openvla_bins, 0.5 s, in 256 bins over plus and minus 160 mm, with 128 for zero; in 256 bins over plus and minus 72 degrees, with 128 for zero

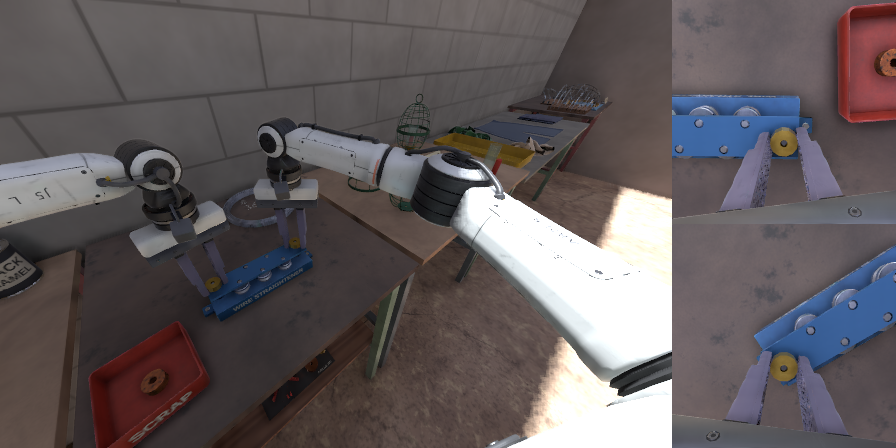R -104 46 571, 0 79 61, -100 -1 1, 30. L -258 123 469, 0 79 61, -66 46 -60, 30. Base. Camera 1308, 0 -79 -61

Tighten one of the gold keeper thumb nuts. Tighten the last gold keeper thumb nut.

128 128 128 128 206 189 43 128 128 128 128 207 189 44 128 128 128
